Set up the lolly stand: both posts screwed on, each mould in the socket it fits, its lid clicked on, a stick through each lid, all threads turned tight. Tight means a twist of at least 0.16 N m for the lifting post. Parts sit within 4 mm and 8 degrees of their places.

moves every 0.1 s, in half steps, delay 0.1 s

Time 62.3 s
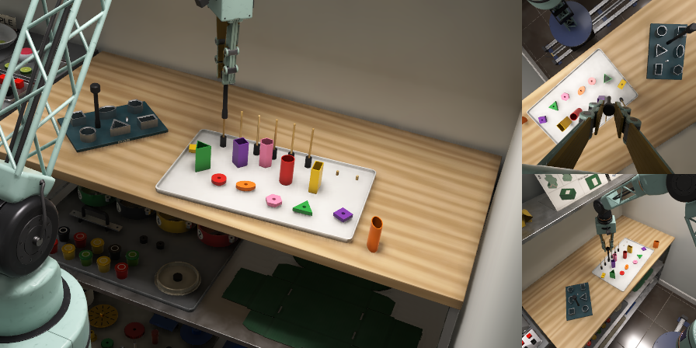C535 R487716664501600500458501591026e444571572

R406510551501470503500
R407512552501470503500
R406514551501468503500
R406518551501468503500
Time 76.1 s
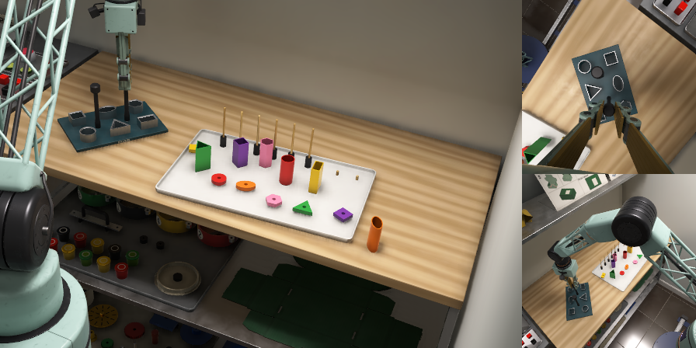C535 R419747704500600500500500600026e411595607

R501500498500580500500
R501500498500580500500
R501500498500580500500
R501500498500580500500
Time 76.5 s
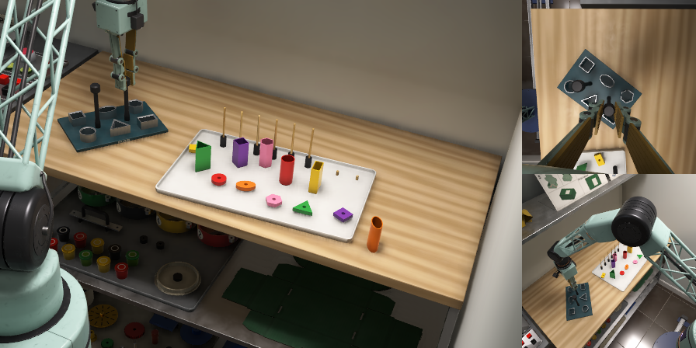C535 R419747704500600500557500582026e411595607

R501500498500580500500
R501500498500580500500
R502500496500580500500
R500500496500580500500
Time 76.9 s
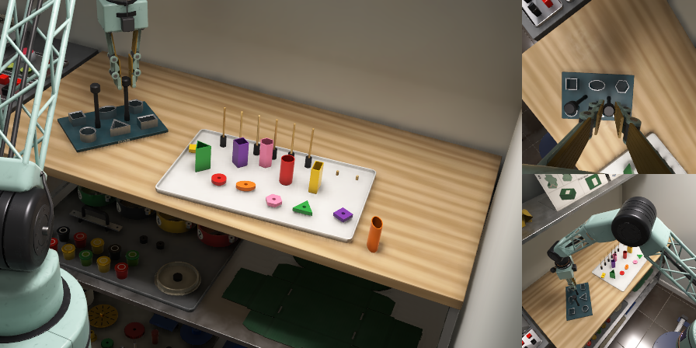C535 R419747704500600500594500534026e411595607

R499500497500580500500
R499500497500580500500
R500500496500580500500
R499500497500580500500
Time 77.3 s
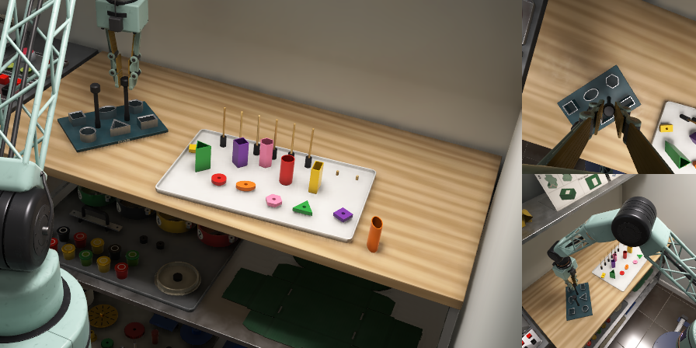C535 R419747704500600500596500473026e411595607

R499498497500580500500
R499498497500580500500
R499498497500578500500
R499498497500580500500
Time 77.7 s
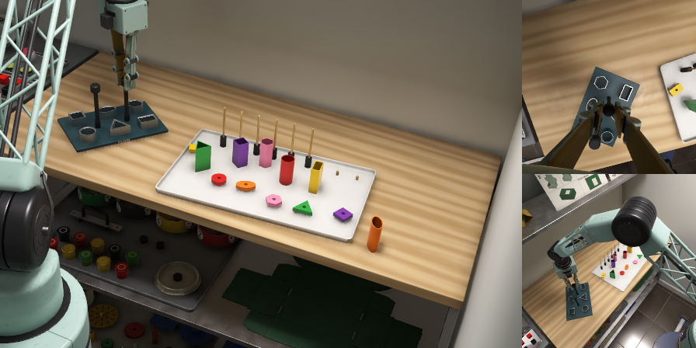C535 R419747704500600500563500423026e411595607

R499498497500580500500
R497498496500580500500
R496498498500580500500
R498498499499580502500
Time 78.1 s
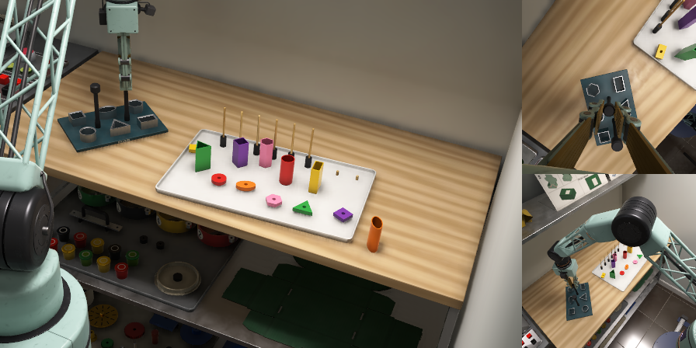C535 R419747704500600500507500400026e411595607

R498498499500580500500
R498498499500580500500
R498498499502580501500
R498498499502580501500
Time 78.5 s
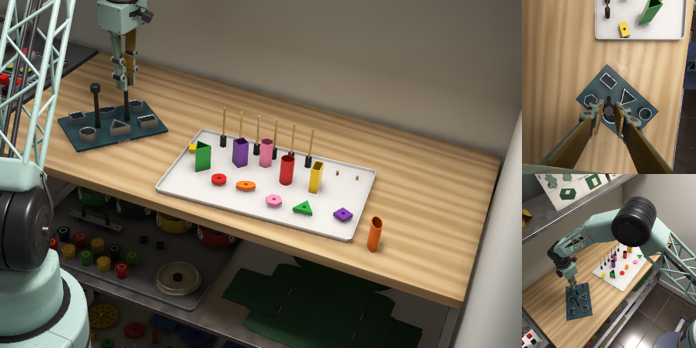C535 R419747704500600500448500414026e411595607

R498498499502580501500
R497498501500578500500
R497498501500578500500
R498498499502572501500
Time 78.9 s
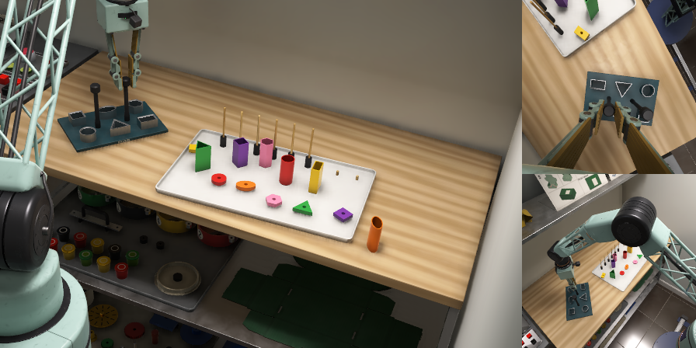C535 R419747704500600499406500466026e411595607

R500498500502544501500
hold
hold
hold
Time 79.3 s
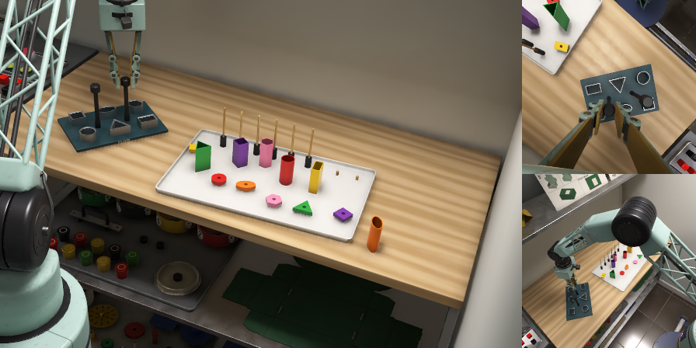C535 R419747704500600500401500485026e411595607

hold
hold
R499496502
hold
hold
R499496502500500500512
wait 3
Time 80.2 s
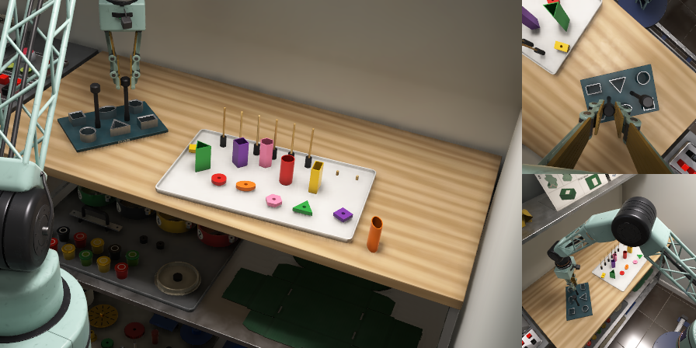C535 R419747704500600500401500485027e411595607

hold
hold
R499500497500492500500
R500500500500462500500
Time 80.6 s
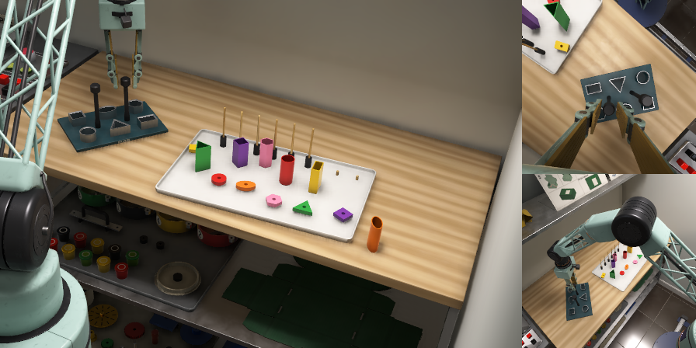C535 R419747704500600500401500484038e411595607

R500500500500434500500
R500500500500422500500
R500500500500420500500
R500500500500420500500
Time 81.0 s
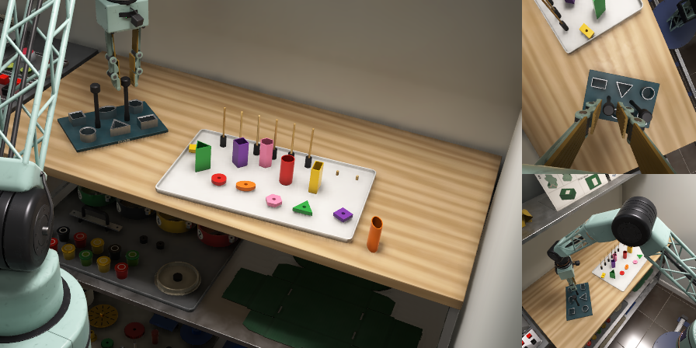C535 R419747704500600500420500439038e411595607

R500502500500420500500
R500500500500420500500
R500500500500420500500
R500500500500420500500
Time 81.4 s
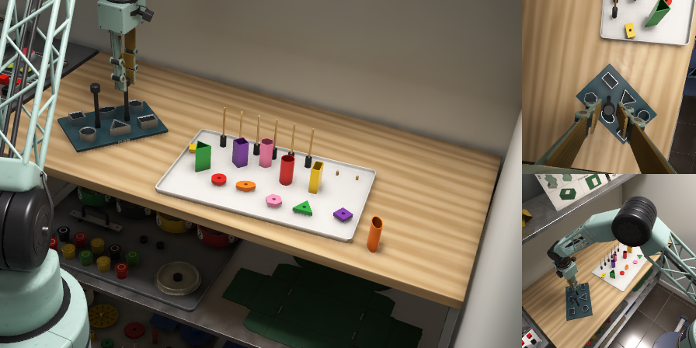C535 R419747704500600500470500405038e411595607

R500500500500420500500
R500498500500420500500
R500500500500420500500
R500500500500420500500
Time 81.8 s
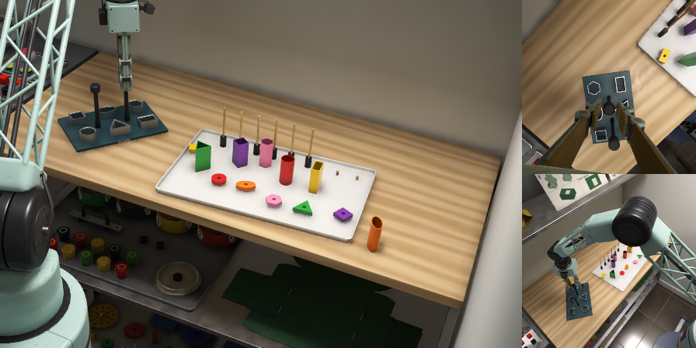C535 R419747704500600500531500405038e411595607

R500500500500420500500
R500500500500420500500
R500500500500420500500
R500500500500422500500
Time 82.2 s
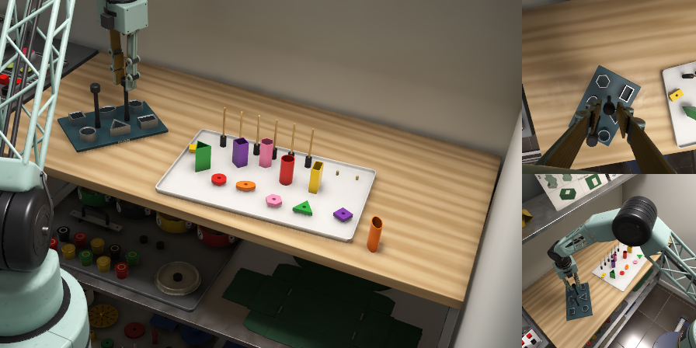C535 R419747704500600500580500440038e411595607

R500500500500422500500
R500500500500420500500
R500500500500420500500
R500500500500420500500
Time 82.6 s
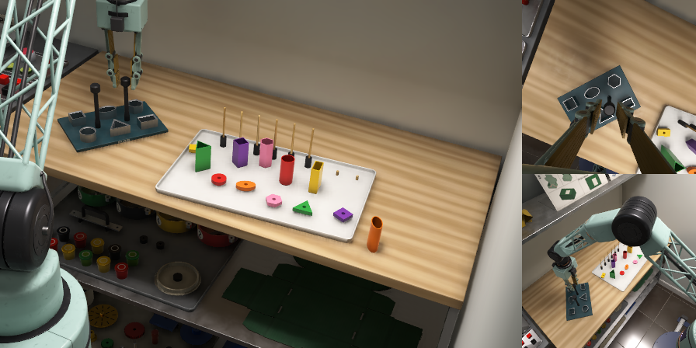C535 R419747704500600500600500497038e411595607

R500500500500420500500
R500500500500420500500
R500500500500420500500
R500500500500420500500
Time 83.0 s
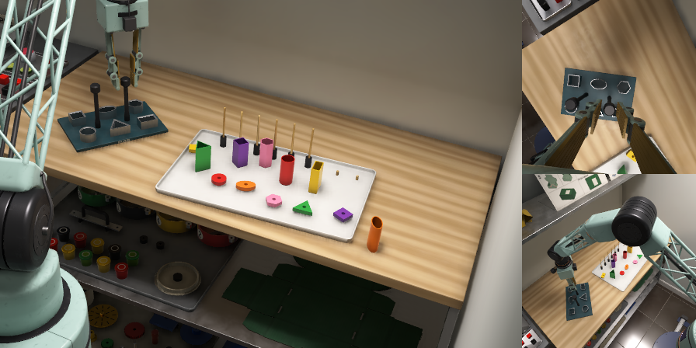C535 R419747704500600500583500555038e411595607

R500500500500420500500
R500500500500422500500
R500500500500422500500
R500500500500420500500
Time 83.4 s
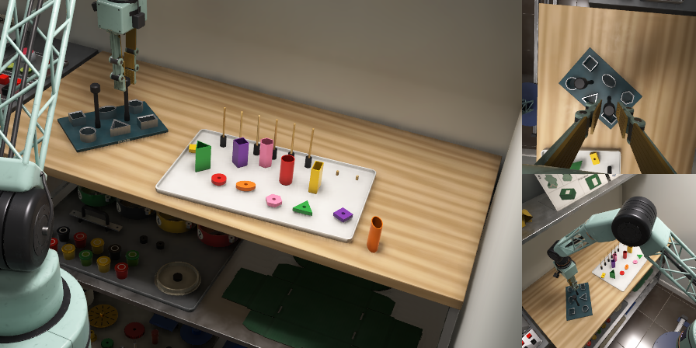C535 R419747704500600500537500593038e411595607

R500500500500420500500
R500500500500420500500
R500500500500420500500
R501500498502420501500
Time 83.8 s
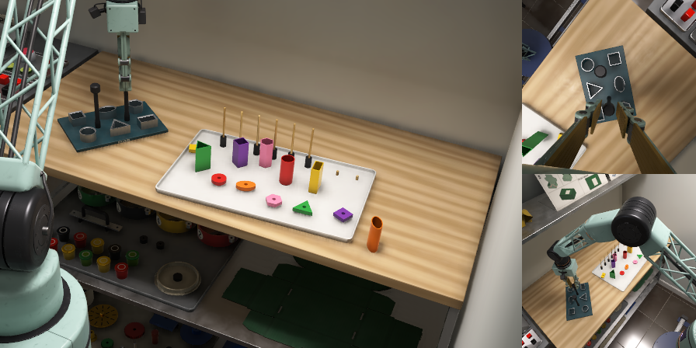C535 R419747704500600499476501597038e411595607

R500500500502420501500
R500500500500420500500
R500500500500422500500
R500500500500422500500
